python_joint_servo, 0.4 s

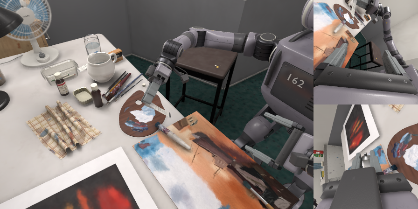R joints 82 60 -68 96 -102 47 -115, 611 -279 158, 77 38 -52, -11 -71 -69, 24. L joints 92 51 -85 108 -31 36 -14, 434 41 191, 4 -97 -25, -70 -21 68, 94. Torso joints 165. Camera 871 218 663, -38 -62 -69, -85 53 -2
right.servo_j([1.439, 1.056, -1.195, 1.681, -1.779, 0.820, -2.003])
right.gripper.move(0.024)
left.servo_j([1.598, 0.898, -1.480, 1.886, -0.539, 0.634, -0.238])
left.gripper.move(0.094)
torso.move(0.165)

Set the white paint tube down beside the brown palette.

right.servo_j([1.488, 0.996, -1.208, 1.551, -1.906, 0.952, -1.751])
right.gripper.move(0.020)
left.servo_j([1.603, 0.929, -1.469, 1.904, -0.530, 0.656, -0.234])
